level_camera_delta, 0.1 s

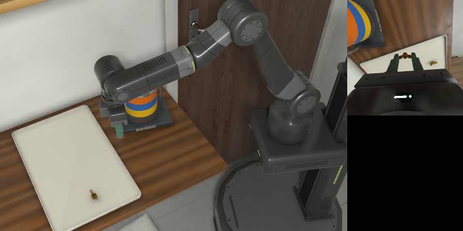R -171 1013 903, 0 100 0, 26 0 -97, 34. Base. Camera 1140, 0 73 69, 100 1 0

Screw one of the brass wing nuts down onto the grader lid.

R496470544500502500466 B500500500
